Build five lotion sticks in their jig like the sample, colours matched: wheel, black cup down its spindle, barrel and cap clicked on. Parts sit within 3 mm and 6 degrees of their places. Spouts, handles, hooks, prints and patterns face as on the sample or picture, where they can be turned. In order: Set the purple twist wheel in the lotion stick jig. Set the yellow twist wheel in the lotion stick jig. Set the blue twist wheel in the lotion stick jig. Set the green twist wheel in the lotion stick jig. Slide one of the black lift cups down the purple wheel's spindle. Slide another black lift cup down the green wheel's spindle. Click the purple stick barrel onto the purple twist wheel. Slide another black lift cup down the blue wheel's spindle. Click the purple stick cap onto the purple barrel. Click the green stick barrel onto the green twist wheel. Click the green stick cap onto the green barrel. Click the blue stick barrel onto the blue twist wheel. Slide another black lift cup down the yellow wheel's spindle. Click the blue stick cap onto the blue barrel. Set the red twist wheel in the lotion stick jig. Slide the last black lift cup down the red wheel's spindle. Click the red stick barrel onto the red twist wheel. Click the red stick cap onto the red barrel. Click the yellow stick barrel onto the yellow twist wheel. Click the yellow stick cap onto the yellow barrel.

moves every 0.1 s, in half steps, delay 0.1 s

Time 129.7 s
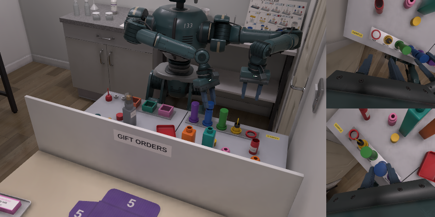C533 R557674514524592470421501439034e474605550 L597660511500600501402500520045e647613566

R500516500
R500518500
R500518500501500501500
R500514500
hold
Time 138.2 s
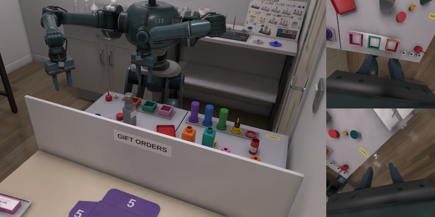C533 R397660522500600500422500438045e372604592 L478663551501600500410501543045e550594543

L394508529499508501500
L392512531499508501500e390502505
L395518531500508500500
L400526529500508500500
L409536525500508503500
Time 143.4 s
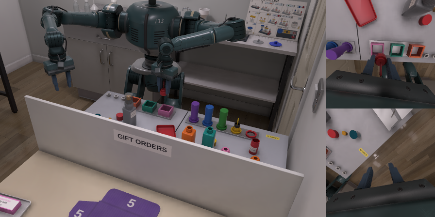C533 R397660522500600500422500438045e372604592 L512669533500600501415499553031e585601553

L602496461
L600496459
L600494459e551518545
L599494461e544514544
L600496459e538514541
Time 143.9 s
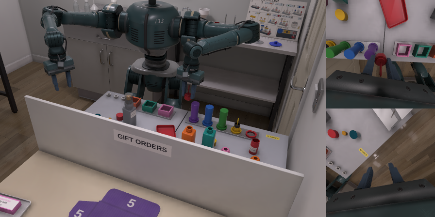C533 R397660521500600500422500438045e372604592 L539667522500600500415500553031e601606566

L600496459
L600494459
L602494461
L602498461
L600500459
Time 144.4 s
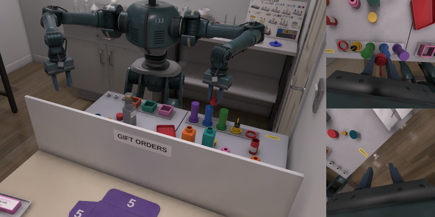C533 R397660522500600500422500438045e372604592 L567666512500600501415500553031e608611574

L599506461
L598514462
L595528462e496500493
L588542463
L569556470
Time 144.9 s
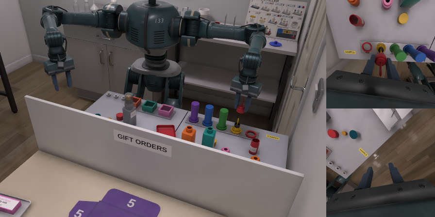C533 R397660522500600500422500438045e372604592 L593671502500600501415499552031e608612574

L550566479
L527562487
L513552496
L504538499
L501528499
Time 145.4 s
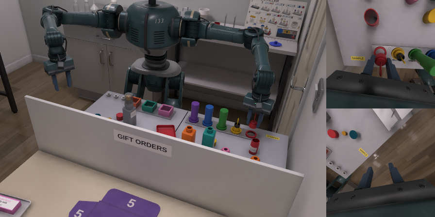C533 R397660521500600500422500438045e372604592 L603686498500600501415500553031e606616571

L499518499
L499510499
hold
hold
hold
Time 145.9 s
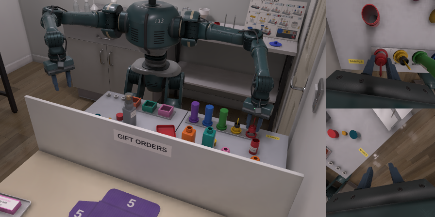C533 R397660522500600500422500438045e372604592 L603689498500600500415500553031e606617570

L500506503
L501512504
L500518503501500499500
L499518501
L499516499
L500514500
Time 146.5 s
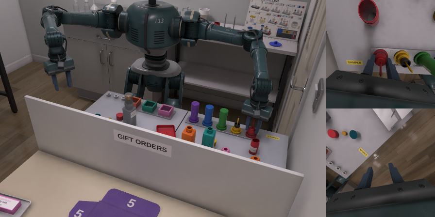C533 R397660521500600500422500438045e372604592 L603693498501600501415500553031e606618569

L500512500
L500510500
L500506500
hold
hold
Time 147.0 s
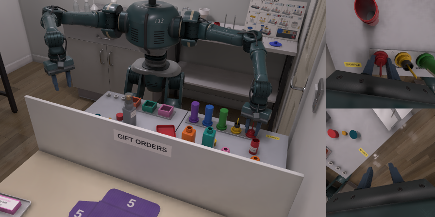C533 R397660522500600500422500438045e372604592 L603695498501600501415500553031e605618569

L500502500500500500514
hold
hold
hold
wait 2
L500492500
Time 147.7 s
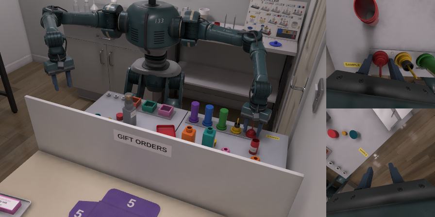C533 R397660522500600500422500438045e372604592 L603696498501600501415500553045e605619569

L500478500
L500456500
L496432501
L483412503500502500500
L465402504499504501500e504470510
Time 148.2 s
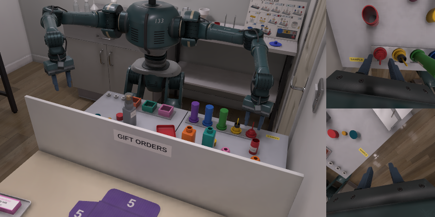C533 R397660522500600500422500438045e372604592 L601682498501600501415500553045e607615572

L442410504497506503500
L421426505496506504500
L402448504496510504500
L391468501494512506500
L387486497493514507493
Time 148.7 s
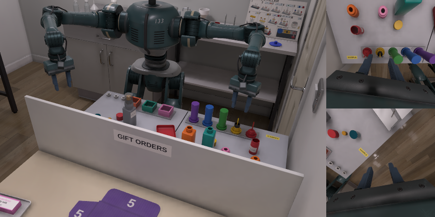C533 R397660522500600500422500438045e372604592 L582665499498600497419500559045e607610572

L385502493493514507500e477488472
L384510488491514508500e470486465
L384512486491514508500e466486463
L385514481491516508500
L385512476491516508500
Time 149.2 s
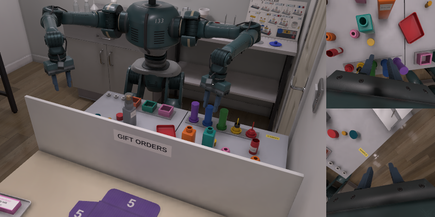C533 R397660522500600500422500438045e372604592 L548666496490599489428500570038e598607562

L388512470491516508500
L390512466491516508500
L390514463491516511500
L393514460491516511500
L395514455493516510500e422504456
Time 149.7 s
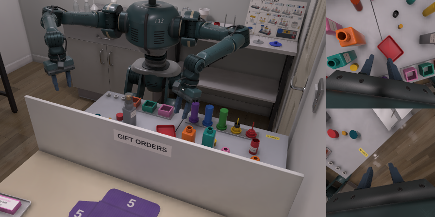C533 R397660522500600500422500438045e372604592 L519670486480597484440500580038e581608549

L397514450494514508500e417512459
L400520447494512508500e411524462
L403528445494512508500e405532467
L411536445494512508500
L422544450494510506500
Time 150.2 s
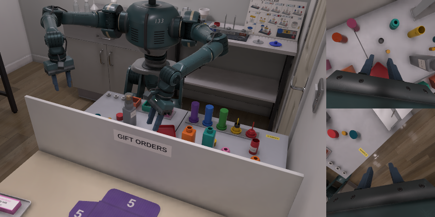C533 R397660522500600500422500438045e372604592 L494675474471594483449500586038e561612540

L444552460496506504500
L463552472
L483544483
L493534493499500501500
L500524497
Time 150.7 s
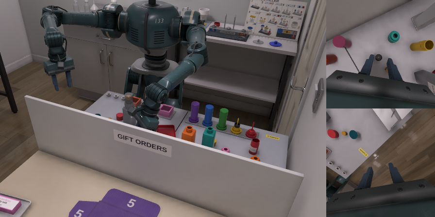C533 R397660522500600500422500438045e372604592 L483688466468593483453500588038e540624537

L501516499
hold
hold
hold
L501500499
L501502499
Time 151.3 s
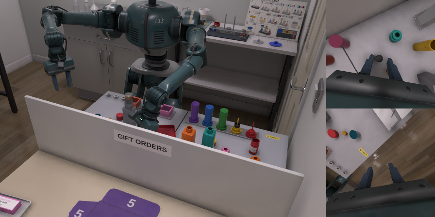C533 R397660522500600500422500438045e372604592 L483690466468593482453500588038e540626537

L500512500
L501522499
L501530499
L500534500
L500526500
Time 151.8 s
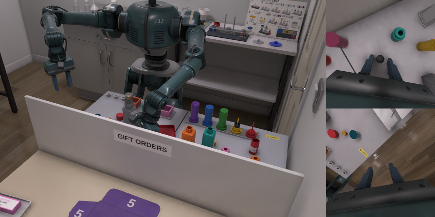C533 R397660522500600500422500438045e372604592 L483696465468593482453500588038e538629538

L500518500
hold
L500502500
L500500500499500499477
hold
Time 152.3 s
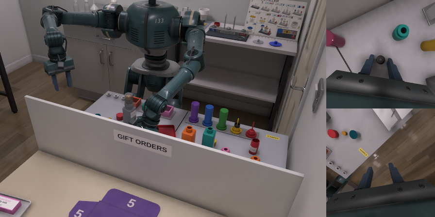C533 R397660522500600500422500438045e372604592 L483698466468593482453501588034e538630538

hold
hold
hold
hold
L500488500
L503474503
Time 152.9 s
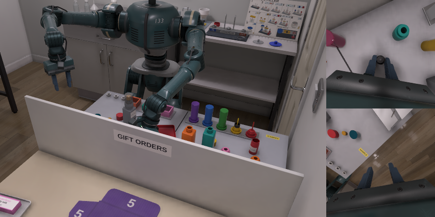C533 R397660521500600500422500438045e372604592 L483697465468593482453501588023e538630538

L513452510
L528438520
L549434533
L568442545
L582452551
